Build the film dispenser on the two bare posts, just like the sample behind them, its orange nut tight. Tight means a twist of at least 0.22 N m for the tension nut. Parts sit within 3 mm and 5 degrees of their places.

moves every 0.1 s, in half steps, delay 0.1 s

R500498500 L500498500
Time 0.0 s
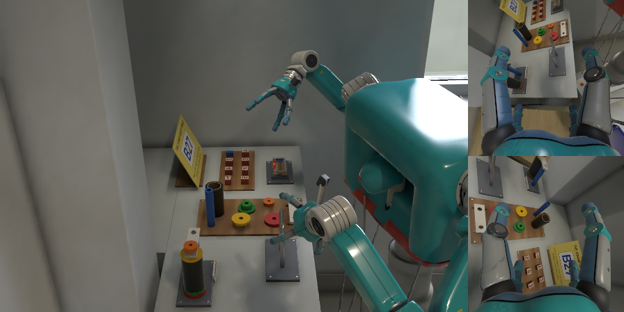C531 R520703652441554439428499569126t500427623i572500623m500572623r428500623e602726681 L532703516479562575584472546126t500573623i573500623m500427623r427500623e584710432

R500494500 L502492501
R502480501e497488497 L502480501e503474493
R502466501e498472496 L500466500e506450489
R503454500e497462497 L501454498e506440489
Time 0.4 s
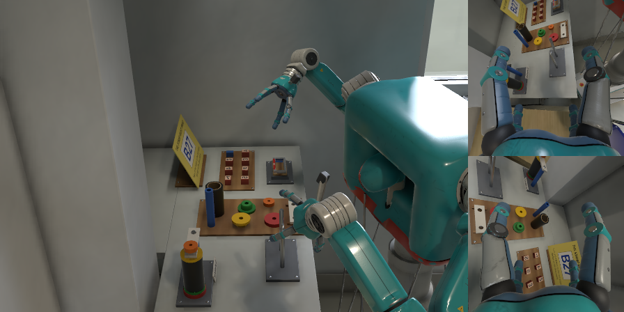C531 R520700652441554439428499569126t500427623i572500623m500572623r428500623e601725681 L532700517479562575584472546126t500573623i573500623m500427623r427500623e584708432

R503446500e493458505 L503446500e502440491
R500446500e493456505 L500446500e499442494
R500452500e496458502 L500452500e503448497
R500456500e498460499 L500456500e503452497
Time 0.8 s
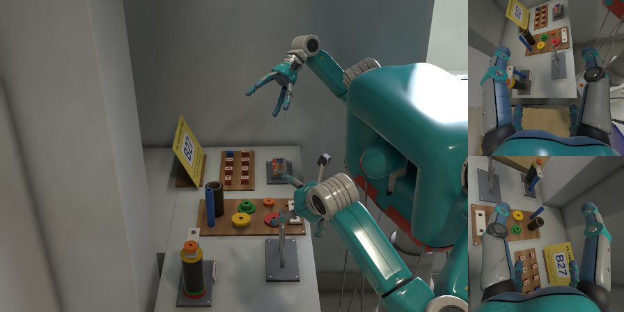C531 R520689652441554439428499569126t500427623i572500623m500572623r428500623e600715681 L532689516479562575584472546126t500573623i573500623m500427623r427500623e584694430

R500458500e498462499 L502458501e503454497
R500458500e498462499 L502460501e504454495
R500458500e500462500 L500458500e504452495
R502464501e502466494 L501464498e505458497
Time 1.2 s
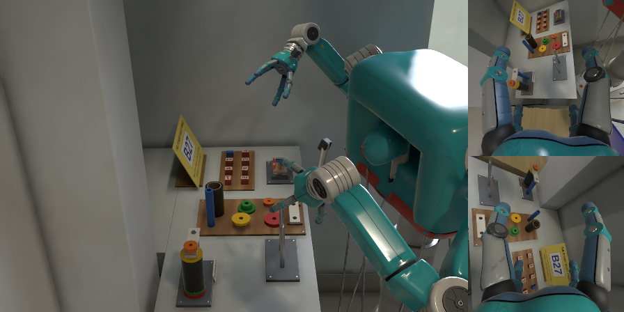C531 R520680652441554439428499569126t500427623i572500623m500572623r428500623e599707681 L532680517479562575584472546126t500573623i573500623m500427623r427500623e585684429

R502478501e506476489 L503478500e508470496
L502492501e505486497
hold
hold
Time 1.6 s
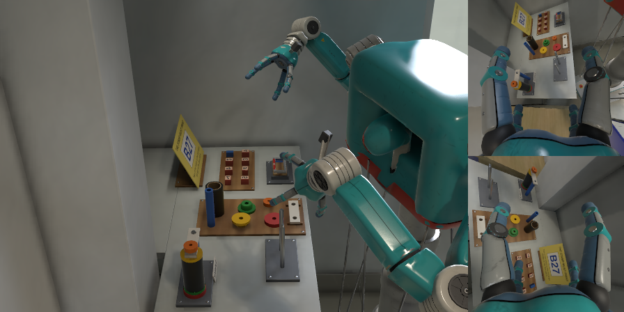C531 R520677652441554439428499569126t500427623i572500623m500572623r428500623e600701680 L532677517479562575584472546126t500573623i573500623m500427623r427500623e586677429

hold
hold
B496500500
B485500500
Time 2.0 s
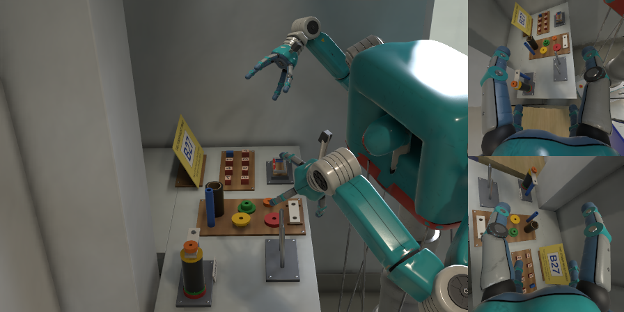C531 R520677652441554439428499569126t500427623i572500623m500572623r428500623e600701680 L532677517479562575584472546126t500573623i573500623m500427623r427500623e586677429

B471500500
B461500500
B459500500
B468500500
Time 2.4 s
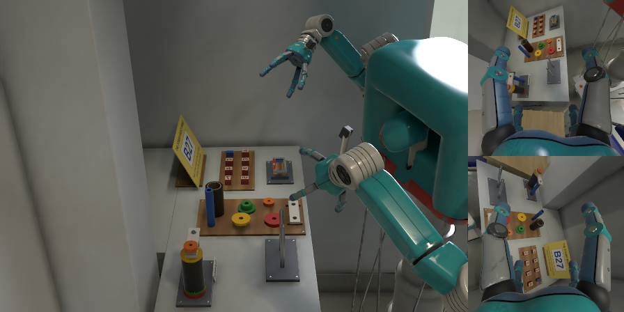C531 R533677657441554439428499569126t500427623i572500623m500572623r428500623e611701684 L546676521479562575584473546126t500573623i573500623m500427623r427500623e597677433

B482500500
hold
hold
hold
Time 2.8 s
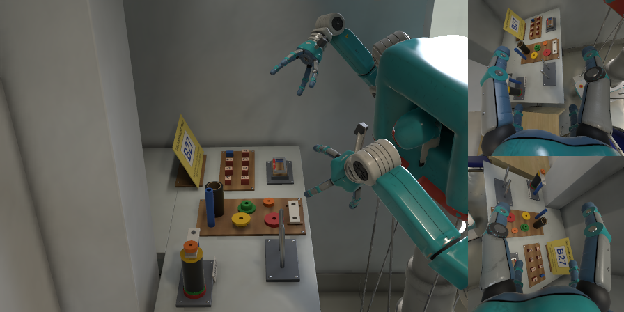C531 R539677659441554439428499569126t500427623i572500623m500572623r428500623e619701687 L551677523479562575584472546126t500573623i573500623m500427623r427500623e605677435

L504496501
hold
hold
hold
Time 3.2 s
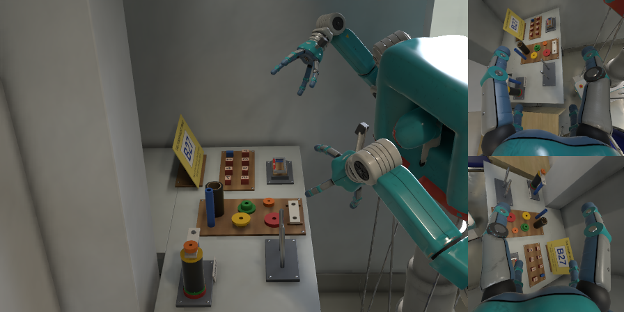C531 R539677659441554439428499569126t500427623i572500623m500572623r428500623e619701687 L551677523479562575584472546126t500573623i573500623m500427623r427500623e606677435

R500496497
R496494489494496501500
R492490478490494502500e492500501
R488488470486492501500e492498504
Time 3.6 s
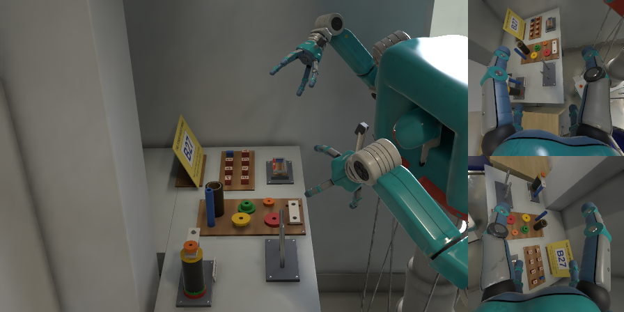C531 R538676657442552437426500568126t500427623i572500623m500572623r428500623e618702687 L551677523479562575584472546126t500573623i573500623m500427623r427500623e605677435

R487484461483488502500e485498506
R485478452479484501500e479498506
R484474443474484500500e475496505
R484472438468482498500e472498506
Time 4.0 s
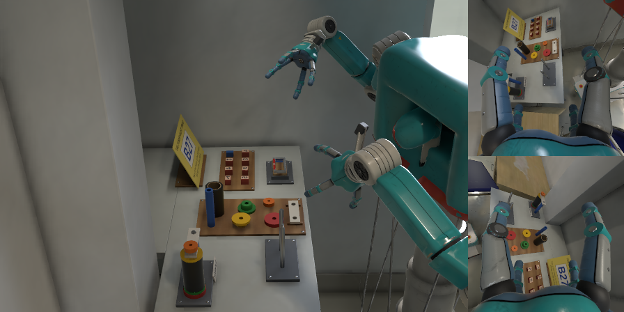C531 R535672647449542425420509559126t500427623i572500623m500572623r428500623e615701689 L551677523479562575584472546126t500573623i573500623m500427623r427500623e605677435

R486468432465480495500e471498507
R488464429461480491500e467496506
R488462426459480487500e464494507
R488462429457480480500e461492507
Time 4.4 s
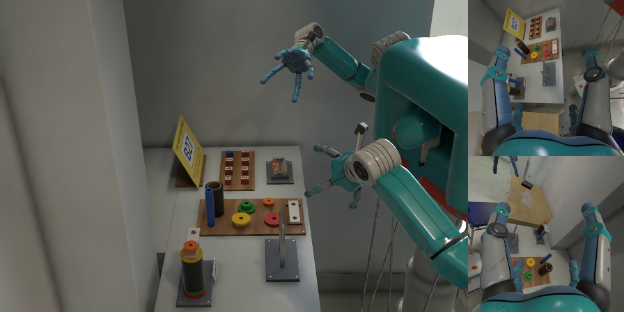C531 R532665631463521410414527542126t500427623i572500623m500572623r428500623e608700690 L551677523479562575584472546126t500573623i573500623m500427623r427500623e605677435

R487462430453480475500e460490508
R486462432453482469500e458490507
R480468435456484462500e457488506
R475476439457486455500e457484506
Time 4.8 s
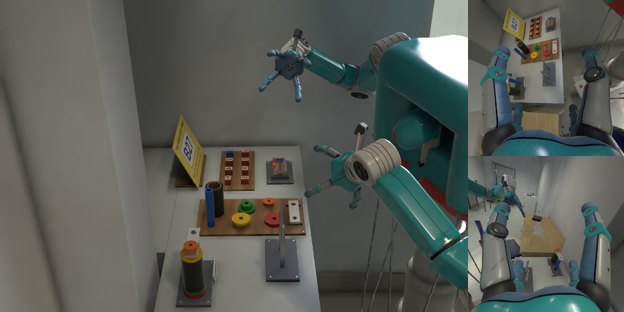C531 R529656615478495403418555515126t500427623i572500623m500572623r428500623e599697692 L551677523479562575584472546126t500573623i573500623m500427623r427500623e605677435

R470486442459490449500e459482506
R462498446463494441500e458482504
R450510447467502442500e456484500
R438518450473512450500e453486495
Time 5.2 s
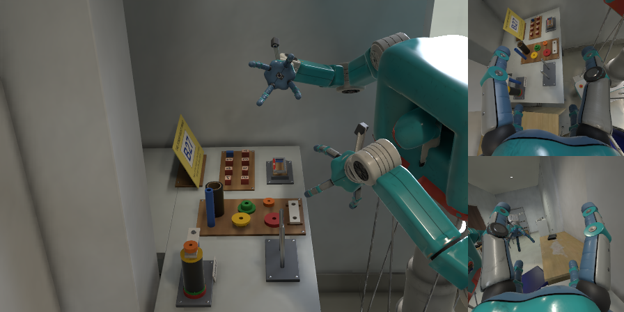C531 R521654603478474406447584489126t500427623i572500623m500572623r428500623e589693693 L551677523479562575584472546126t500573623i573500623m500427623r427500623e605677435

R431522455482522462500e449490490
R430524459490532474500e449496484
R432526463498536480500
R438530468505538484500
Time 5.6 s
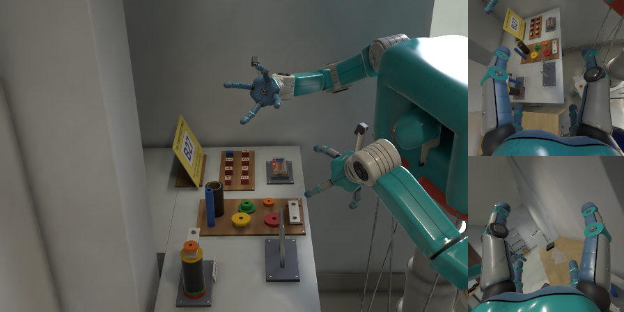C531 R505660593454471416469594485126t500427623i572500623m500572623r428500623e578692691 L551677523479562575584472546126t500573623i573500623m500427623r427500623e605677435

R444536477510540485500e456500478
R452540487514538483500e465506477
R461546494519536480500e470502480
R470550502523536478500e473500483
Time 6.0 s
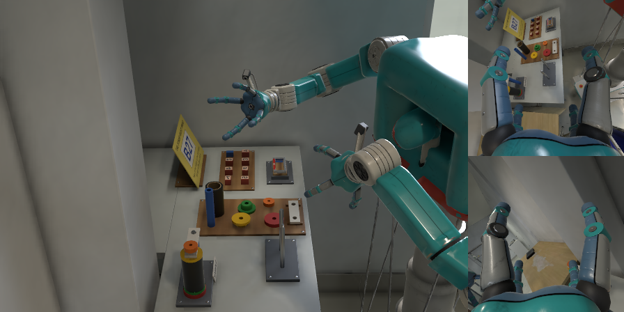C531 R492669588429485431479598500126t500427623i572500623m500572623r428500623e568692686 L551677523479562575584472546126t500573623i573500623m500427623r427500623e605677435

R481554505525532476500e477502481
R491558508529528474500e478504482
R500562510531524474500e480504484
R507562511531520474500e480502484
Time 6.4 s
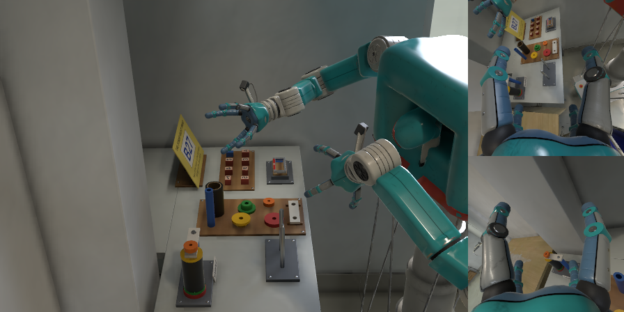C531 R488682590415511449499597523126t500427623i572500623m500572623r428500623e563692682 L551677523479562575584472546126t500573623i573500623m500427623r427500623e605677435

R514558511534516474500e480500484
R521556512536512475500e483500483
R527552514536510475500e483500483
R530548517535506477500e484500485
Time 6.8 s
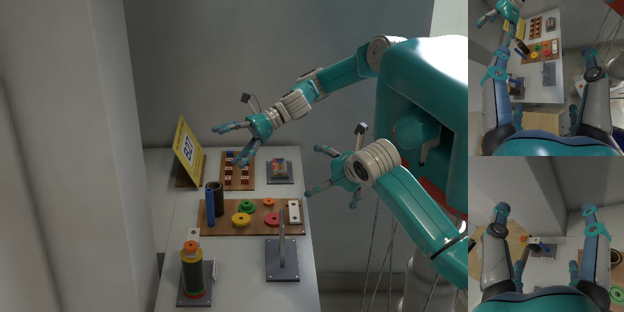C531 R491697593415539465521586546126t500427623i572500623m500572623r428500623e559693678 L551677523479562575584472546126t500573623i573500623m500427623r427500623e605677435

R531540515533504478500e486500486
R531534515532502480500e486500486
R530530514528500481500e487500487
R527524514525500485500e489500491
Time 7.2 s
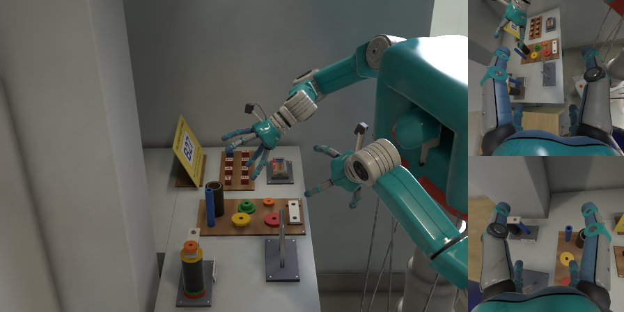C531 R498707596422559480535568564126t500427623i572500623m500572623r428500623e556693676 L551677523479562575584472546126t500573623i573500623m500427623r427500623e605677435

R523518513521500486500e490500490
R521514512517500488500e493500492
R518510510515498491500e495500493
R512504507511498493500
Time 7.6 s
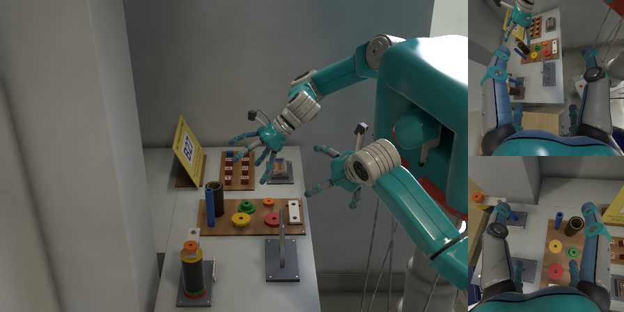C531 R503711599428569490541554574126t500427623i572500623m500572623r428500623e554693674 L551677523479562575584472546126t500573623i573500623m500427623r427500623e605677435

R507502503505500497500
hold
hold
hold
hold
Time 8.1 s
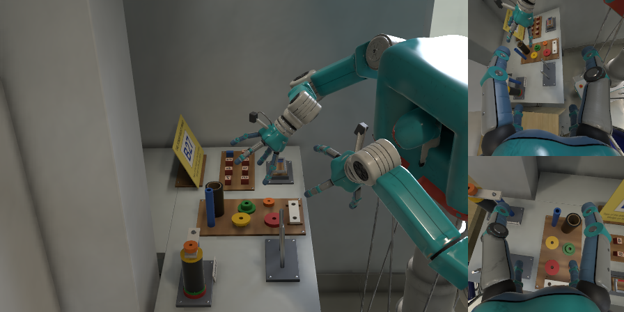C531 R504712600430571492542550576126t500427623i572500623m500572623r428500623e553693673 L551677523479562575584472546126t500573623i573500623m500427623r427500623e605677435

R502496501
R503494503
hold
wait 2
R516508508500500503500t500507500i494500500m500494500r506500500
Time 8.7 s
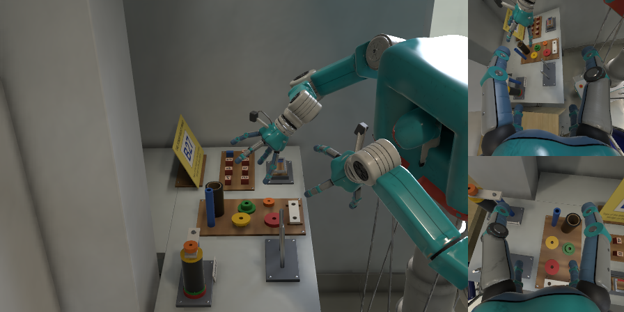C531 R504712600430571492542550576126t500427623i572500623m500572623r428500623e553692673 L551677523479562575584472546126t500573623i573500623m500427623r427500623e605677435

R533522516501498506500t500512500i488500500m500488500r512500500
R544542525498498509500t500511500i489500500m500489500r511500500
R549558529498498512500t500509499i491500499m500491499r509500499
R542574524497498513500t500506502i488500502m500488502r512500502e576524533
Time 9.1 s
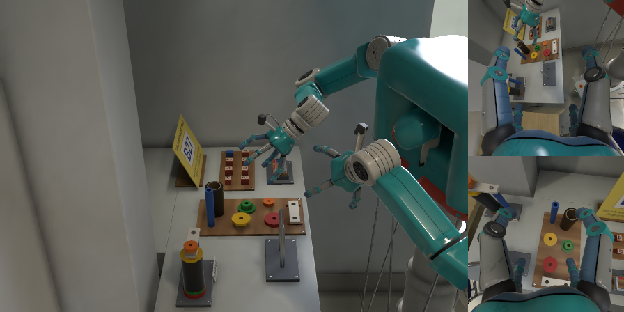C531 R510717603427568491539552576110t500438623i562500624m500562624r438500624e560694678 L551677523479562575584472546126t500573623i573500623m500427623r427500623e605677435

R531582515497498513500t500496500i499500500m500499500r501500500
R519590508497498513500t500498500i500500499m500500499r500500499
R506590502497498513500t500500499
R502588501498498512500t500507500i490500500m500490500r510500500
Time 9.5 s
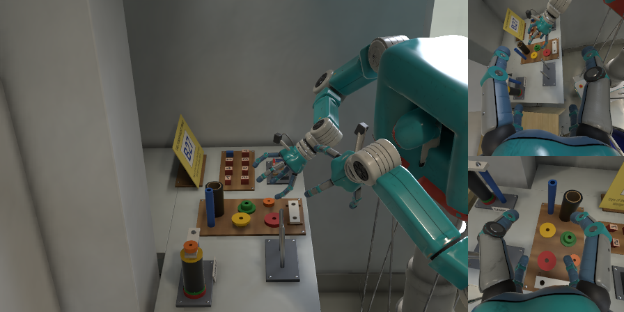C531 R516736607421560489532556576104t500439624i556500624m500556624r444500624e574699684 L551677523479562575584472546126t500573623i573500623m500427623r427500623e605677435

R500578500498498512500t500502499i501500500m500501500r499500500
R503558500
R503534500499500504500
R502514501
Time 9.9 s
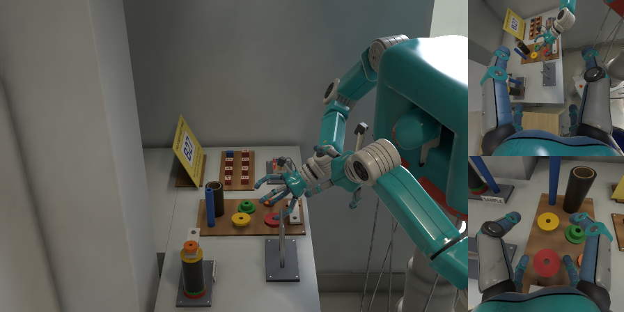C531 R517753607417554487527559576098t500443623i555500623m500555623r445500623e581705681 L551677523479562575584472546126t500573623i573500623m500427623r427500623e605677435

hold
R500498500
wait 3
R502500501
R504504501
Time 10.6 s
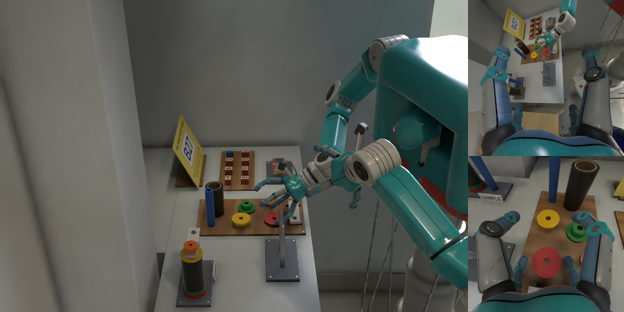C531 R516755607416553487526560576101t500442623i557500623m500557623r443500623e582706680 L551677523479562575584472546126t500573623i573500623m500427623r427500623e605677435

R506506502
R503506503
R500508500
R500508500
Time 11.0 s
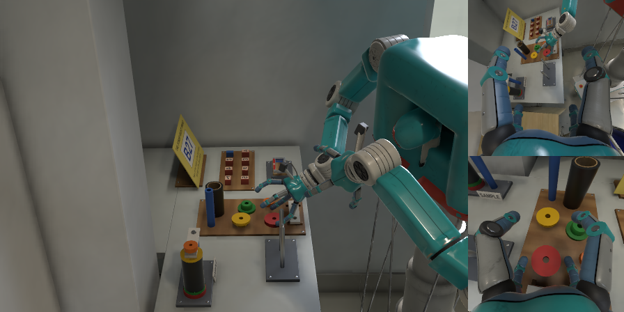C531 R517757608416553487527560576101t500442623i557500623m500557623r443500623e582706680 L551677523479562575584472546126t500573623i573500623m500427623r427500623e605677435

R500506500
R502506501
R502506501
R500506500
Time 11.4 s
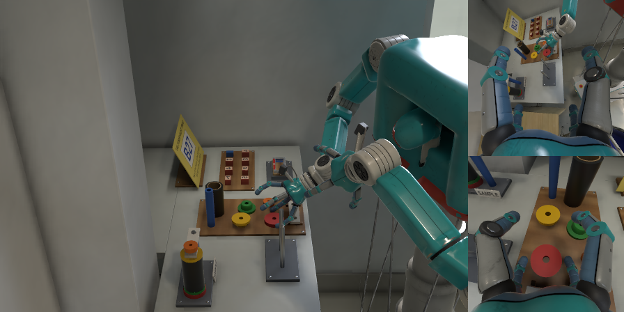C531 R517759608416553487526560576101t500442623i557500623m500557623r443500623e583707680 L551677523479562575584472546126t500573623i573500623m500427623r427500623e605677435

R500504500
R500504500
R503504500
R500498500
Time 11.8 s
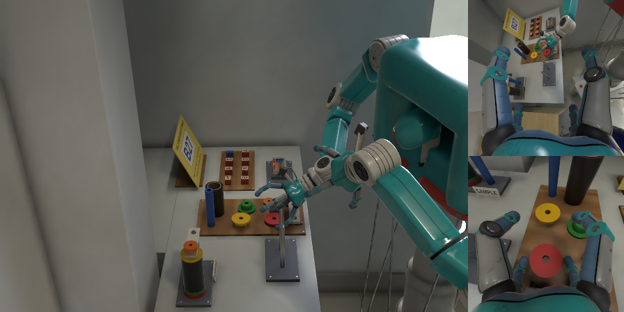C531 R517760608416553487526560576101t500442623i557500623m500556623r443500623e583707679 L551677523479562575584472546126t500573623i573500623m500427623r427500623e605677435

R501496498m500502500
hold
Rm500502500
R502498501
hold
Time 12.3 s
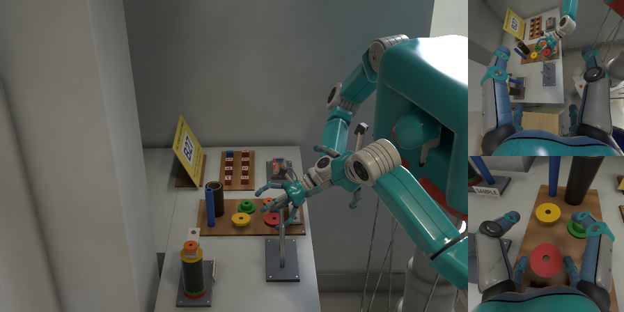C531 R517760608416553487526560576101t500442623i557500623m500556623r443500623e583707679 L551677523479562575584472546126t500573623i573500623m500427623r427500623e605677435

R502498501t500504501i497500500m500498500r503500500
R502500501t500513501i488500500m500489500r512500500
R502500501499500502500t500512500
R502500501i488500500m500489500r512500500
R500500500t500504500i495500500m500501500r499500500
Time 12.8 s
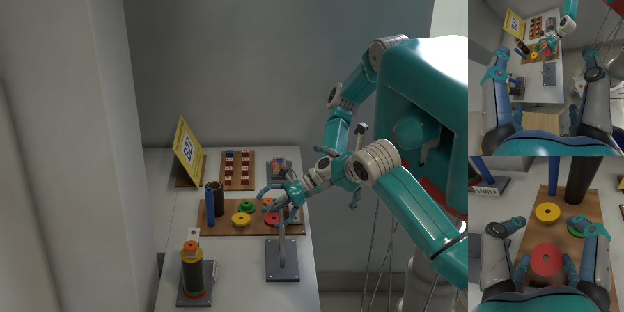C531 R517761608416553487526560575082t500454623i547500623m500549623r452500623e583707679 L551677523479562575584472546126t500573623i573500623m500427623r427500623e605677435

R500502500t500503500i495500500
Rt500505500i496500500
Rt500496500i496500500m500495500r505500500
Rt500498500i492500499m500489499r512500499
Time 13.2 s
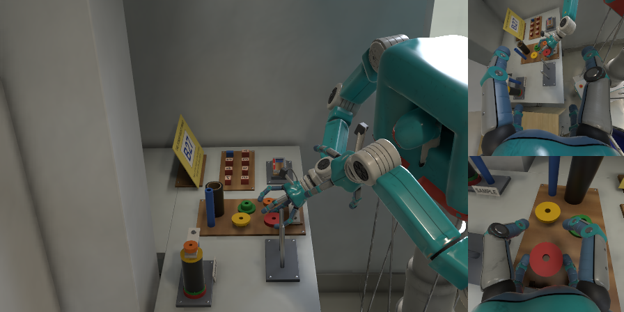C531 R517761608416553487526560575078t500458623i541500623m500550623r451500623e583707679 L551677523479562575584472546126t500573623i573500623m500427623r427500623e605677435

Rt500501500i489500498m500486499r515500499
hold
Ri495500499
hold
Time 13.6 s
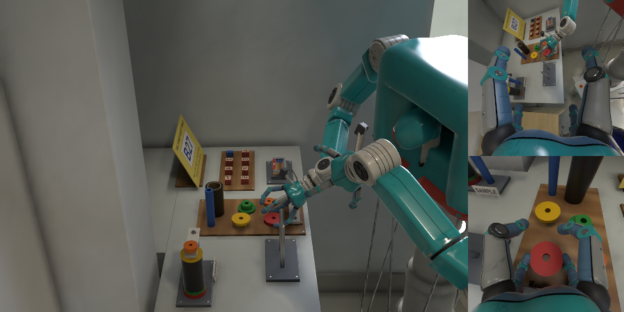C531 R517761608416553487526560575076t500458623i531500622m500547623r454500623e584707679 L551677523479562575584472546126t500573623i573500623m500427623r427500623e605677435

hold
R503474497
R505446491
R509422476501498498500
R512408466501496498500
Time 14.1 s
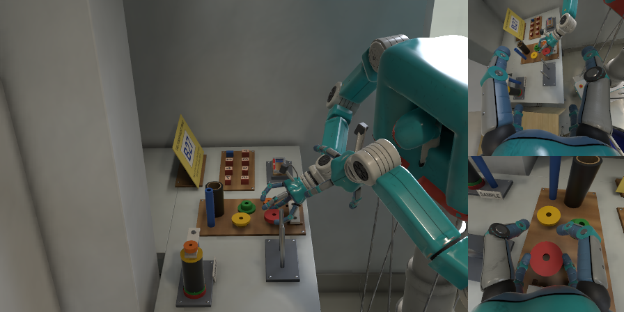C531 R518756607416553487526560575076t500458623i530500622m500547623r454500623e583706680 L551677523479562575584472546126t500573623i573500623m500427623r427500623e605677435

R514402460500496497500
R515404456
R517410447501498498500
R520418437501496498500
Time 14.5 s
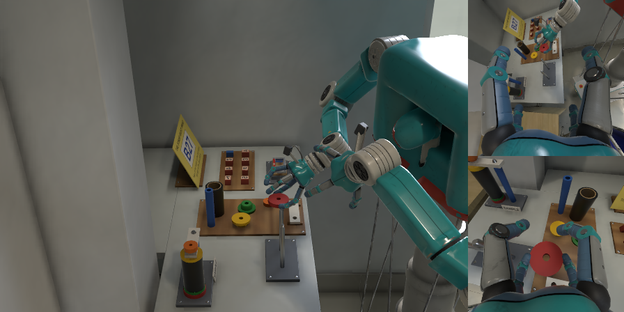C531 R520736598417554485525560576076t500458623i530500622m500547623r454500623e576706677 L551677523479562575584472546126t500573623i573500623m500427623r427500623e605677435

R525436425501496498500
R528452415501498498500
R530474409500498497500e483542391
R531492412e495534401
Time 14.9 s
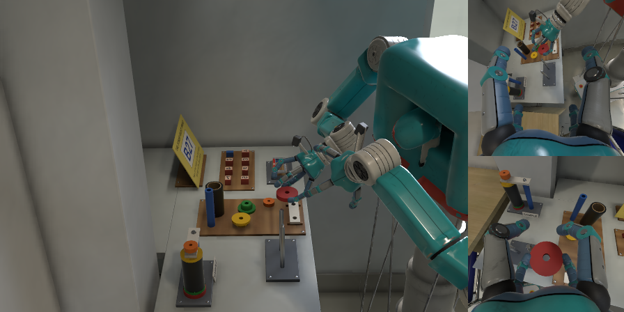C531 R526722582418555484525559577076t500458623i530500622m500547623r454500623e568714659 L551677523479562575584472546126t500573623i573500623m500427623r427500623e605677435

R523500434500498500500e500520428
R514500460500498500500
R508500481
hold
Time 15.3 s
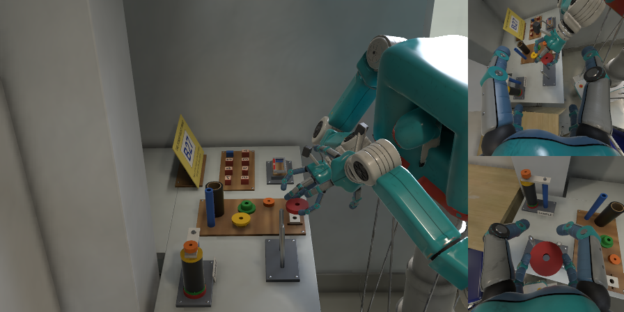C531 R531721567419556483524558578076t500458623i530500622m500547623r454500623e568719643 L551677523479562575584472546126t500573623i573500623m500427623r427500623e605677435

hold
hold
hold
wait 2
R489498488
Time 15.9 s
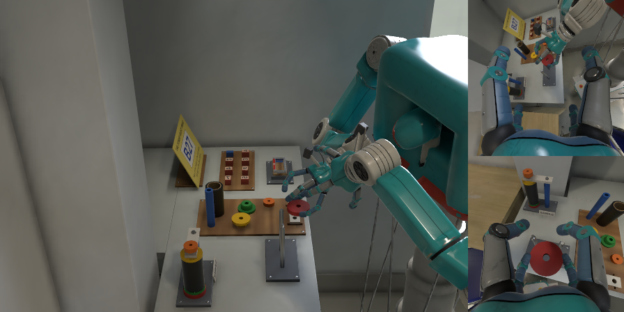C531 R531722566419556483524559577076t500458623i530500622m500547623r454500623e568719642 L551677523479562575584472546126t500573623i573500623m500427623r427500623e605677435

R476500475
R468500466
R464500465
R467500468
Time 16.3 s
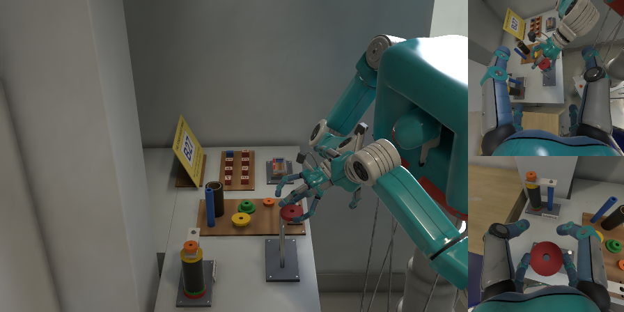C531 R525722560419556483524559577076t500458623i530500622m500547623r454500623e565718638 L551677523479562575584472546126t500573623i573500623m500427623r427500623e605677435

R473504473
R485510483
R495516493
R500520500
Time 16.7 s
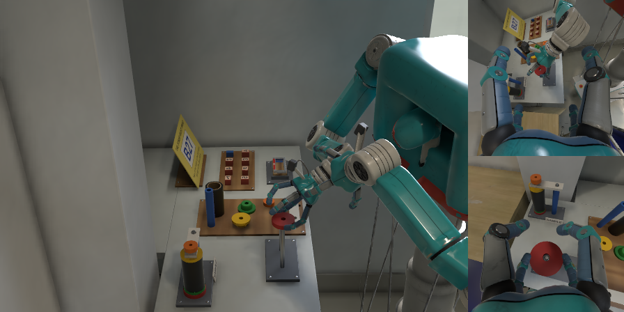C531 R520724555419556483524559577076t500458623i530500622m500547623r454500623e562717633 L551677523479562575584472546126t500573623i573500623m500427623r427500623e605677435

R502522501
R502532501
R502546501e520510511
R503566500e524512512
